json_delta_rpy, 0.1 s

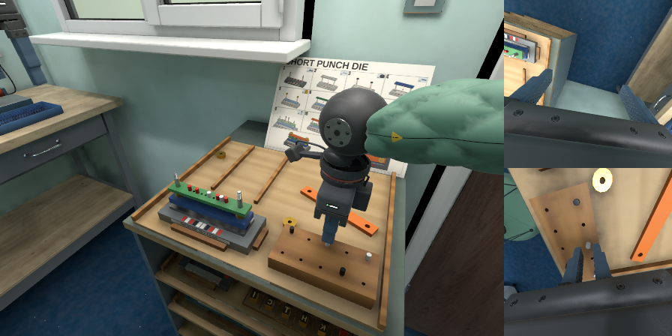R 645 -176 80, 0 0 -100, 100 -9 0, 17. L 589 405 324, 0 0 -100, 0 100 0, 110. Base. Camera 309 -170 431, 76 32 -56, 37 -93 -3

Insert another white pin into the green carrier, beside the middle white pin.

{"right": {"position": {"x": -0.1, "y": -0.4, "z": -5.3}}}
